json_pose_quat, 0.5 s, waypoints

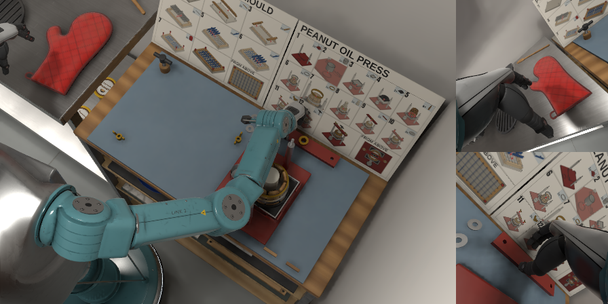R 580 -477 59, -2 -15 -99, 99 -17 0, 43, tips 15 18 124, 24 75 125, 6 76 125. L 415 281 192, 0 0 -100, -100 0 0, 96, tips 15 12 123, 21 -106 124, 4 -106 125. Base. Camera -57 -578 1387, 34 16 -92, 42 -91 -1
{"right": {"position": [0.580, -0.477, 0.059], "rotation": [0.050, 0.763, 0.642, -0.057], "gripper": 0.043, "thumb": [0.015, 0.018, 0.124], "index": [0.024, 0.075, 0.125], "middle": [0.006, 0.076, 0.125]}, "left": {"position": [0.415, 0.281, 0.192], "rotation": [0.000, -0.707, 0.707, 0.000], "gripper": 0.096, "thumb": [0.015, 0.012, 0.123], "index": [0.021, -0.106, 0.124], "middle": [0.004, -0.106, 0.125]}, "base": [0.000, 0.000, 0.000]}

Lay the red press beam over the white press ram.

{"right": {"position": [0.578, -0.479, 0.028], "rotation": [0.052, 0.763, 0.642, -0.058], "thumb": [0.015, 0.017, 0.124], "index": [0.024, 0.075, 0.126], "middle": [0.006, 0.075, 0.125]}}
